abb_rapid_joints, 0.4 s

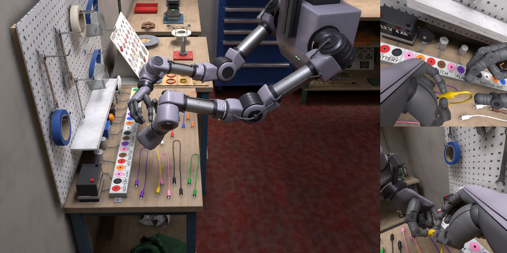R joints 46 -10 62 48 -72 -10, 677 24 172, -17 71 -69, 88 43 22, 22, tips 15 28 125, 22 66 125, 5 65 125, -11 40 66, -27 37 60. L joints 47 -8 59 25 -86 38, 666 64 119, -30 -72 -62, -86 -8 51, 0, tips 15 -36 108, 22 -56 109, 5 -45 62, -12 -42 56, -28 -40 51. Torso joints 523. Base. Camera 842 1298 1000, -21 -80 -56, -97 26 0
T_ROB_R: MoveAbsJ [45.7,-10.2,62.4,47.9,-72.1,-9.8], vmax, fine, tool0;
T_ROB_R: g_MoveTo 22.1;
T_ROB_R: Set_thumb [15.2,28.5,124.6];
T_ROB_R: Set_index [22.1,65.6,125.3];
T_ROB_R: Set_middle [5.0,65.5,125.2];
T_ROB_R: Set_ring [-11.3,40.0,65.7];
T_ROB_R: Set_little [-27.0,37.5,60.1];
T_ROB_L: MoveAbsJ [47.1,-7.6,59.3,25.0,-85.9,38.1], vmax, fine, tool0;
T_ROB_L: g_MoveTo 0.0;
T_ROB_L: Set_thumb [15.1,-35.5,108.0];
T_ROB_L: Set_index [21.7,-56.3,109.4];
T_ROB_L: Set_middle [5.0,-44.7,62.4];
T_ROB_L: Set_ring [-11.7,-42.2,56.1];
T_ROB_L: Set_little [-27.6,-39.6,51.1];
Set_torso [523.2];
Set_base [0.0,0.0,0.0];

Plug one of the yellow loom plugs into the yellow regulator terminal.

T_ROB_R: MoveAbsJ [40.7,-11.8,63.6,50.7,-65.1,-13.0], vmax, fine, tool0;
T_ROB_R: g_MoveTo 21.6;
T_ROB_R: Set_thumb [15.2,30.0,124.6];
T_ROB_R: Set_index [22.2,65.4,125.8];
T_ROB_R: Set_middle [5.0,65.0,125.4];
T_ROB_R: Set_ring [-11.3,40.0,65.6];
T_ROB_R: Set_little [-27.1,37.7,60.4];
T_ROB_L: MoveAbsJ [47.1,-7.6,59.2,25.0,-85.9,38.1], vmax, fine, tool0;
T_ROB_L: Set_thumb [16.5,-41.5,105.6];
T_ROB_L: Set_index [21.8,-50.1,105.9];
T_ROB_L: Set_middle [5.0,-44.7,62.3];
T_ROB_L: Set_ring [-11.6,-42.1,56.2];
T_ROB_L: Set_little [-27.4,-39.6,51.0];
Set_base [0.0,0.1,0.0];
